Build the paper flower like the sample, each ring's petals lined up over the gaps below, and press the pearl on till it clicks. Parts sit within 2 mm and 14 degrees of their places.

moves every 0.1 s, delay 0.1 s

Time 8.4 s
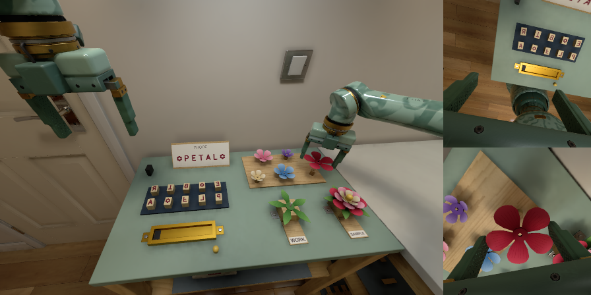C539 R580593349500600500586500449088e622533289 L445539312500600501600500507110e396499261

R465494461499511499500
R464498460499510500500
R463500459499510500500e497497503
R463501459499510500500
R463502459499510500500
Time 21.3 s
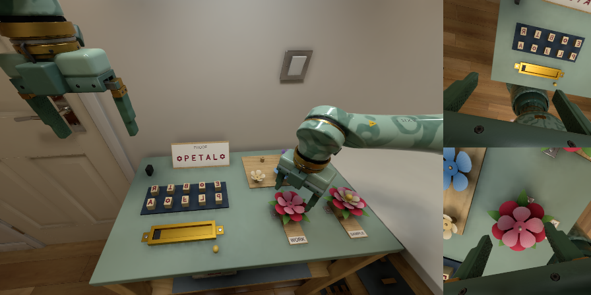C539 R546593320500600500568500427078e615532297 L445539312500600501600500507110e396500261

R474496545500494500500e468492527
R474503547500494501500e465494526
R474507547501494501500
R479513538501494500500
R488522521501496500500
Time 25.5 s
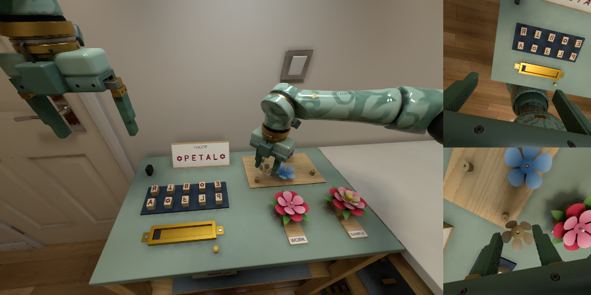C539 R538592334500600500572500431044e606530304 L445539312500600501600500507110e396499261

R528502453499507500500
R523507462499505499500
R515511474499503499500
R507509487499502500500
hold
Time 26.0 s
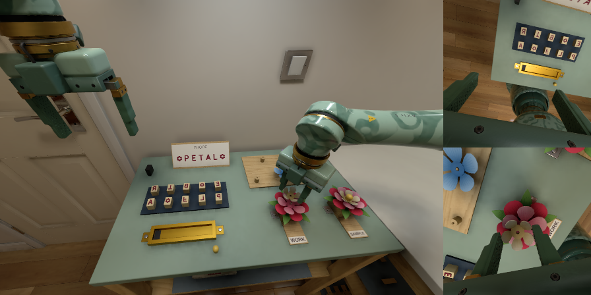C539 R549595316500600500566500425044e618533294 L445539312500600501600500507110e396499261

hold
hold
R500501498
R500503497500499500500
R500505497
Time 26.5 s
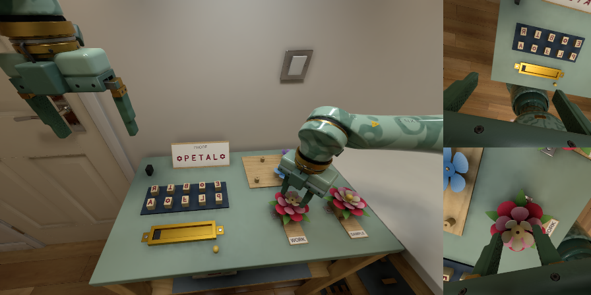C539 R549596315500600500566500425044e618533294 L445539312500600501600500507110e396499261

R500506499
R500506500
R500506500
R500504499
hold
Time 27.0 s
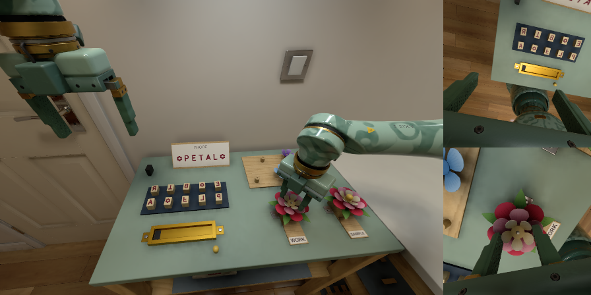C539 R549599315500600500566500425044e618535294 L445539312500600501600500507110e396499261

hold
hold
R501499500500500500508
hold
hold
hold
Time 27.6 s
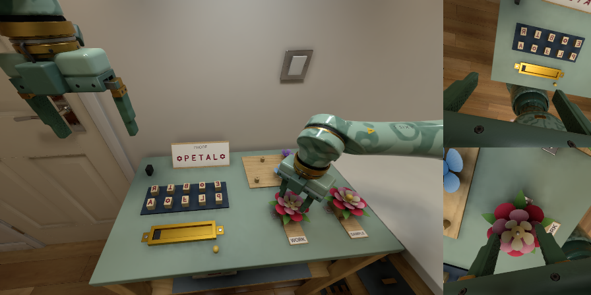C539 R549599315500600500566500425052e618535294 L445539312500600501600500507110e396499261

R499494499
R499485499
R492479495500498500500
R478479489500494499500
R465485483500491499500
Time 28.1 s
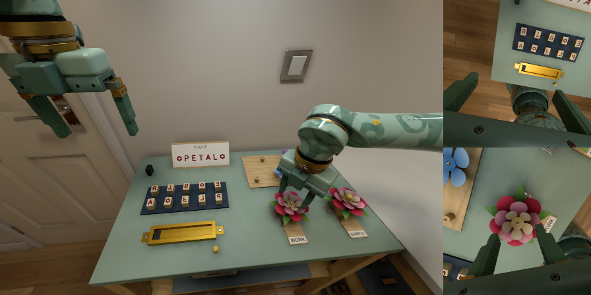C539 R545591313500600500569500428052e615531296 L445539312500600501600500507110e396499261

R458494480500489500500
R455500478500489500500
R454501478500489500500
R454502477500489500500
R454502478500488501500e448496522
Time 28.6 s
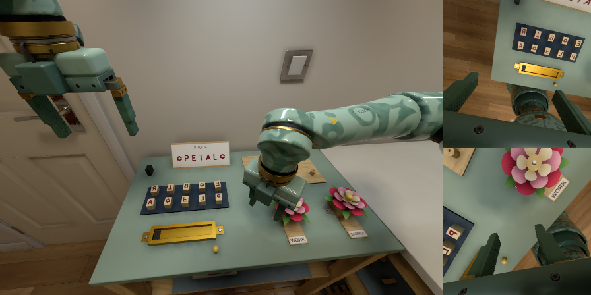C539 R521590301501600500582499443052e592529312 L445539312500600501600500507110e396499261

R454502478500488501500
R454503478500489501500
R460513481500489501500
R471528486500489501500
R484535492500490501500
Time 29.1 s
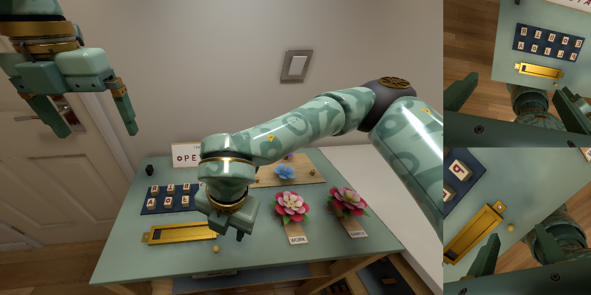C539 R500596291501600500592500461052e566531319 L445539312500600501600500507110e397499261

R494533497500493501500
R499523499500496501500
R500511500500498500500
R500502500
hold
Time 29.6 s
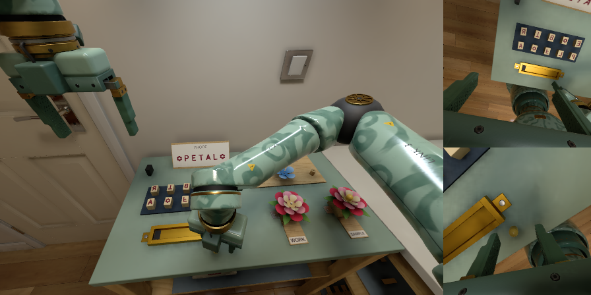C539 R498607290500600500595500468052e563536319 L445539312500600501600500507110e396499261

hold
R496506498500500500475
R492512496
R494514497
R498512498
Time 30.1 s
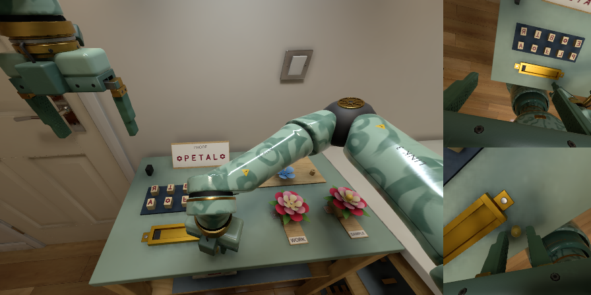C539 R496611289501600500595499468027e560539320 L445539312500600501600500507110e397499261

R500507499
hold
hold
hold
R500500500500500500497
hold
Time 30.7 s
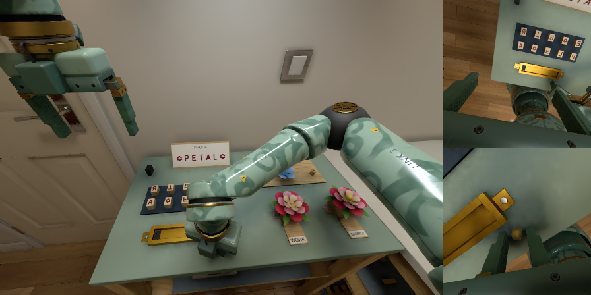C539 R496613289500600500595500468024e559540320 L445539312500600501600500507110e396499261

R500499499500500500497
R500499499
R500499500500500500497
hold
R501500500500500500497
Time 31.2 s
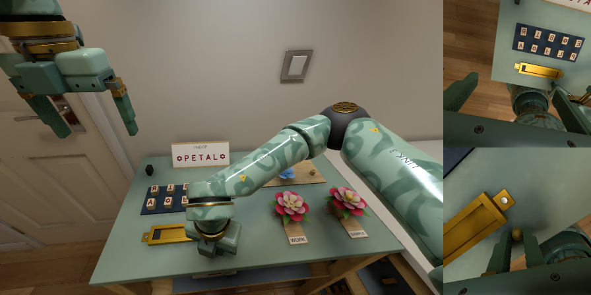C539 R496612289500600500595500468016e559540320 L445539312500600501600500507110e396499261

hold
R500500499500500500497
hold
R500495499
R500486499
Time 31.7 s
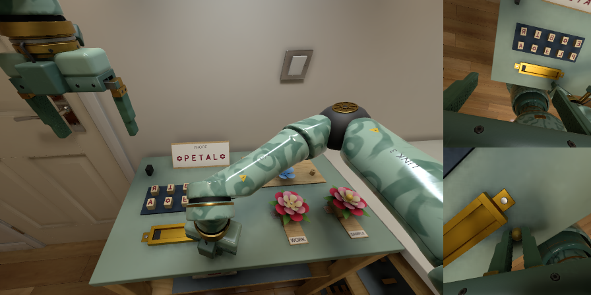C539 R496611289500600500595500468015e559540319 L445539312500600501600500507110e396499261

R501474500
R501461500
R510458504
R524465511
R537478517
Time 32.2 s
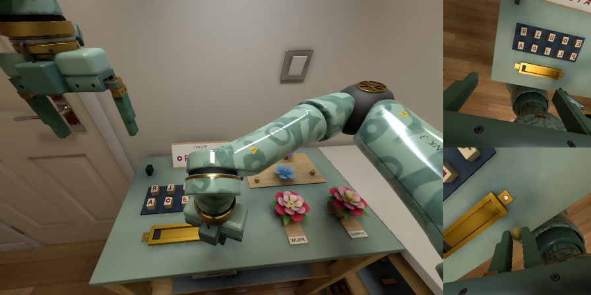C539 R501594292500600500595500468015e567528319 L445539312500600501600500507110e397499261

R545490520
R548498522500500500500
R548500523
R548500523500500500500
R548500523
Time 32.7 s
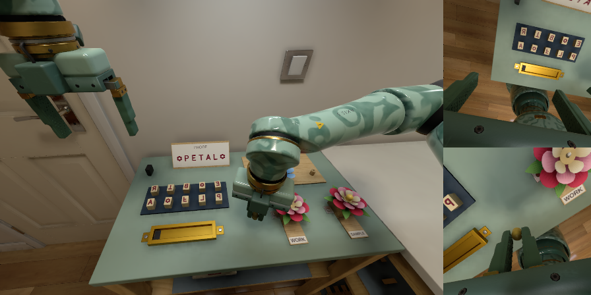C539 R525592304499600500595501468015e597526309 L445539312500600501600500507110e396499261

R548501522
R548501522
R542504520500500500500
R530510514
R517511508500500499500
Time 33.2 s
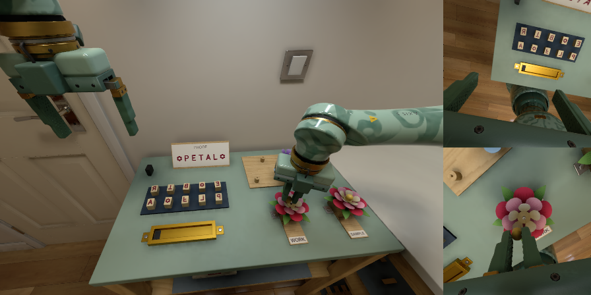C539 R547594314499600500595501468015e617530294 L445539312500600501600500507110e396499261

R506506504
hold
R500500499
hold
R501501499
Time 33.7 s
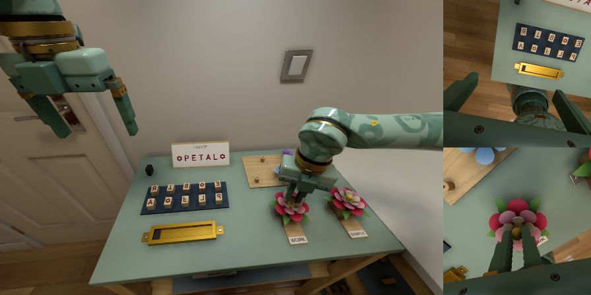C539 R549596315500600500595500468015e618531294 L445539312500600501600500507110e396499261

R501503498
R501504497
R500504498
R500503499
R500503500
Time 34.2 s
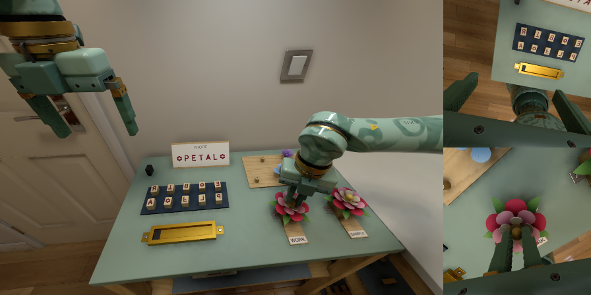C539 R549598315500600500595500468015e618531293 L445539312500600501600500507110e396499261

R500502500
hold
hold
R500499499500500500505
hold
hold
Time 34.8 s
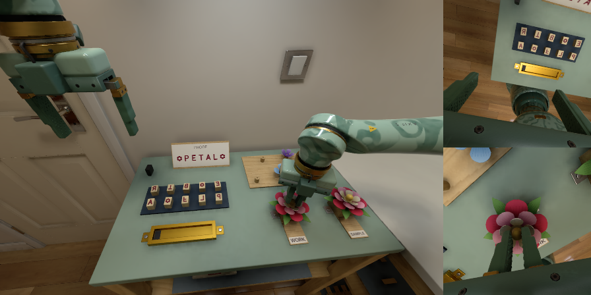C539 R549598315500600500595500468020e618532293 L445539312500600501600500507110e396499261

R500500500
R500499500
R500493499
R499487499
R500490499
